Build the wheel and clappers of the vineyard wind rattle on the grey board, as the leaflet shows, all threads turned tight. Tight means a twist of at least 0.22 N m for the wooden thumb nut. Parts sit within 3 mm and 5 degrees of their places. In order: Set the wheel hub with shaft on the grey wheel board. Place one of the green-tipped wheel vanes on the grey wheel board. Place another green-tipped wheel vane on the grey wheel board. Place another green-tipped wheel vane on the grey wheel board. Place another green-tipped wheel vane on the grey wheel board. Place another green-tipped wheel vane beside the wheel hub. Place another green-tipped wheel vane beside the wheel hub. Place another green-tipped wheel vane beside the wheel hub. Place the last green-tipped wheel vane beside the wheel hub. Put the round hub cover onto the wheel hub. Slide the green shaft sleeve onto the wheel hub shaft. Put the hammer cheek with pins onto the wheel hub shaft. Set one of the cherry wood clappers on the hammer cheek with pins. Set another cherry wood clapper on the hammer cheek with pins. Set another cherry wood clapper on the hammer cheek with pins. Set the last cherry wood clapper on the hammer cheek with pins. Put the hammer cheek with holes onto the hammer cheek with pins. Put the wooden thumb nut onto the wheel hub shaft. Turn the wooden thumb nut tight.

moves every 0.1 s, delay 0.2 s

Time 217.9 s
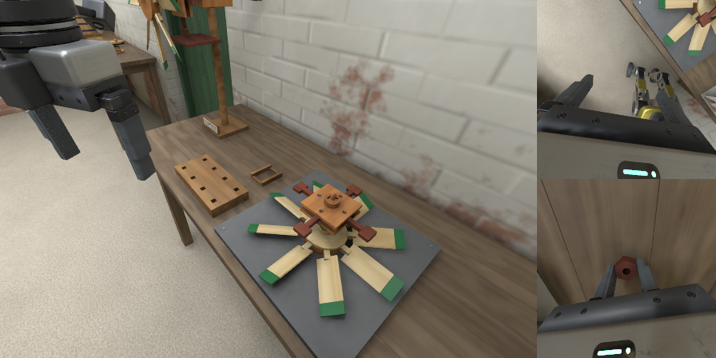C539 R659624266501600500564500577036e625536212 L450539314500600500594500466110e388490278

R473485519500483500500
R464484525500478500500
R458482529500474500500
R455481531499472500500
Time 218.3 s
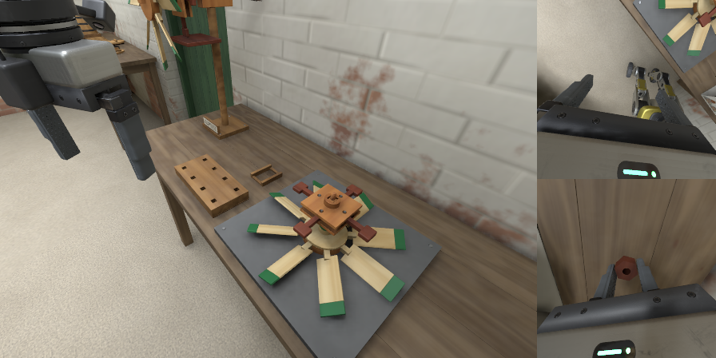C539 R649617273500600500546500589036e626534210 L450539314500600500594500466110e388490278

R453481532499472501500
R453482533500472501500e500497526
R453483533500472500500e499495528
R452483533500472500500
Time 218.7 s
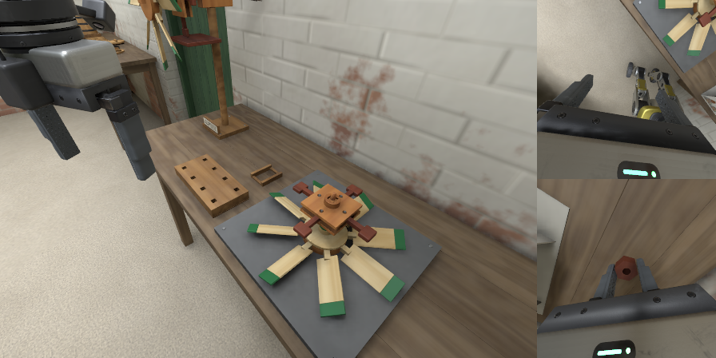C539 R629608287500600500505500600036e626534217 L450539314500600500594500466110e388489278

R452483533500472501500
R453483533500473501500
R453483532500473500500
R452483533500473500500
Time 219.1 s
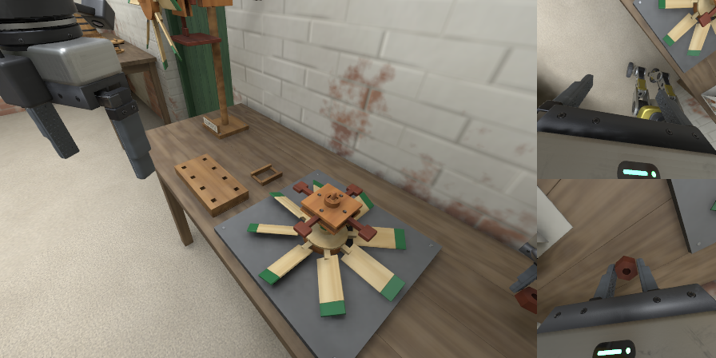C539 R608600302500600500462500592036e625532231 L450538314500600500594500466110e388489278

R452484533500474500500
R452484533500474500500
R452483533500474501500
R452484533500475501500e470491542
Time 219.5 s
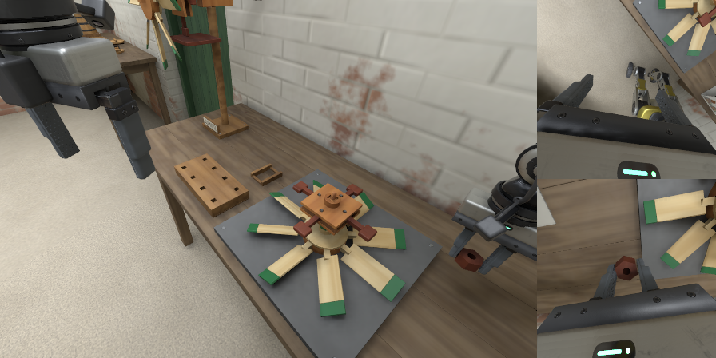C539 R586593317501600499428501569036e618531250 L450538314500600500594500466110e388489278

R452485534501475500500
R452485534501475500500
R452486533500475500500
R453486533500476500500
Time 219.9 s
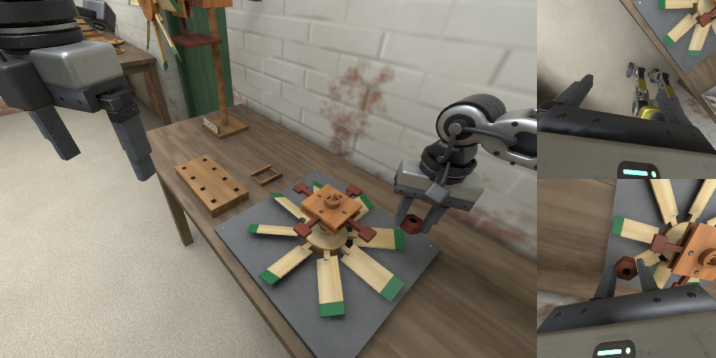C539 R565586332500600499407500536036e605528269 L450539314500600500594500466110e388490278

R455487531501477500500
R460490527501480500500
R468493522501484500500
R478497515501489500500
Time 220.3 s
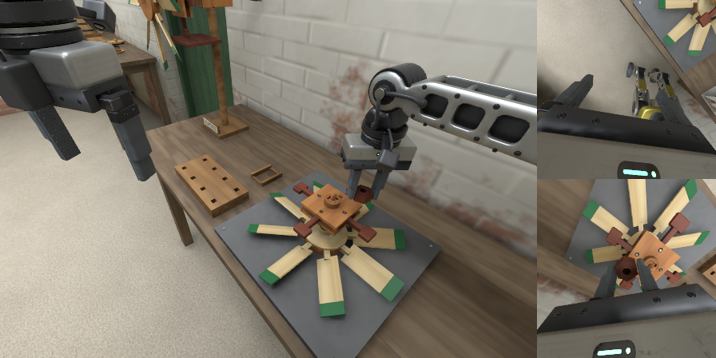C539 R545580346500600499400500500036e585526284 L450539314500600500594500466110e388490278

R487500510501494500500
R494501506500497501500
R497501503500498500500
R498500501500499500500
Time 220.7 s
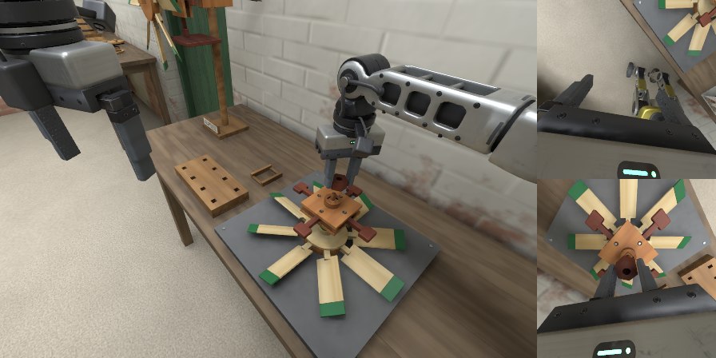C539 R536579352500600500401500486036e571525289 L450539314500600500594500466110e388490278

R500500500
hold
hold
hold
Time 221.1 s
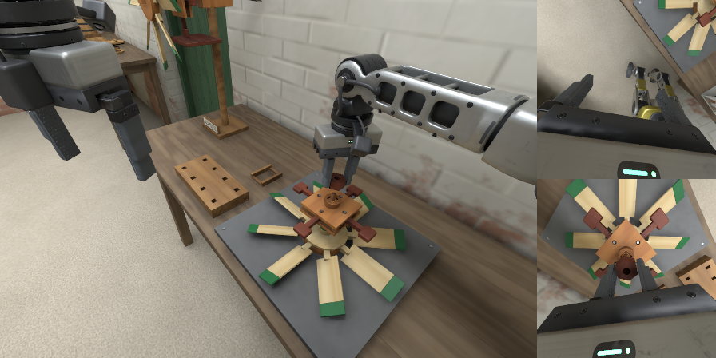C539 R535579353500600500401500484036e569525289 L450539314500600500594500466110e388490278

R500506500500494500500
R501513500500488500500
R501514500501491500500
R500511500
R500509499500499500500
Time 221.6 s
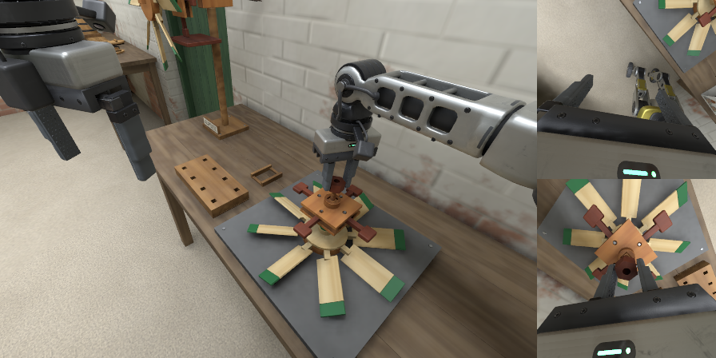C539 R536582353500600500403500476036e569527289 L450539314500600500594500466110e388490278

R500507500
R500504500
hold
hold
